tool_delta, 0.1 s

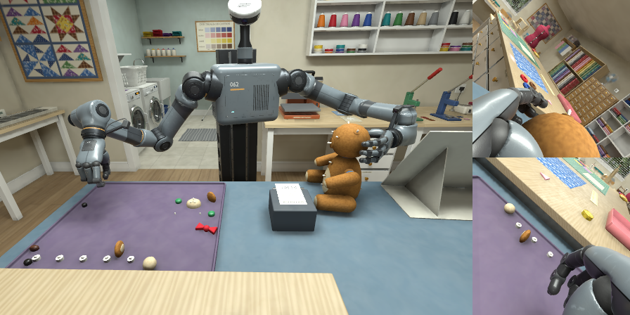R -416 358 610, 2 100 -1, 11 -1 -99, 15, tips 17 25 107, 26 68 109, 6 44 75, -13 40 67. L 364 253 676, -99 1 15, 15 -2 99, 96, tips 17 30 114, 31 -121 114, 6 -123 115, -20 -122 111. Base. Camera 469, -1 42 91, 100 2 0

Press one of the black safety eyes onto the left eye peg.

R445483525500499515500t500500500i500501500m500500500r500500501 L500500500t500500500i500500500m500500500r500500500 B500500500
